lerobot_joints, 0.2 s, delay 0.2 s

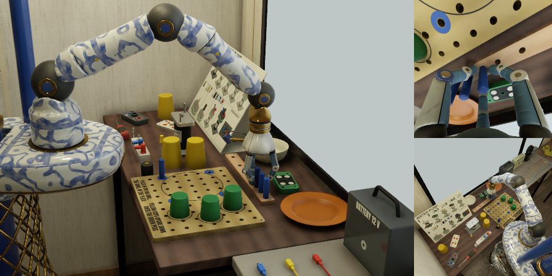R joints -1 56 7 79 -8 45 -39, 609 54 42, -1 0 -100, 64 77 0, 26, tips 0 -21 146, 18 10 147, -18 11 146. Torso joints 539. Base. Camera 520 -1471 799, -3 92 -38, 100 4 0
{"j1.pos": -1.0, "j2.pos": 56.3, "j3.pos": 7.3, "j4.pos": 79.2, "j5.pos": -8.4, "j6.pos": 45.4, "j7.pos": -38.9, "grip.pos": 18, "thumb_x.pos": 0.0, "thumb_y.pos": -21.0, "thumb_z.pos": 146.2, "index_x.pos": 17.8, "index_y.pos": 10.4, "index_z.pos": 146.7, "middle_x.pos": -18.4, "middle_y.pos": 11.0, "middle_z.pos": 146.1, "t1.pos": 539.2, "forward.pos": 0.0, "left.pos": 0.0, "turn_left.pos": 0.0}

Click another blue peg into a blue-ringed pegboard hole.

{"j1.pos": -1.0, "j2.pos": 56.5, "j3.pos": 7.3, "j4.pos": 79.0, "j5.pos": -8.5, "j6.pos": 45.4, "j7.pos": -38.9, "grip.pos": 9, "thumb_x.pos": 0.0, "thumb_y.pos": -13.1, "thumb_z.pos": 146.8, "index_x.pos": 10.9, "index_y.pos": 6.1, "index_z.pos": 146.7, "middle_x.pos": -13.4, "middle_y.pos": 8.0, "middle_z.pos": 147.2, "t1.pos": 539.2, "forward.pos": 0.1, "left.pos": -0.1, "turn_left.pos": 0.0}
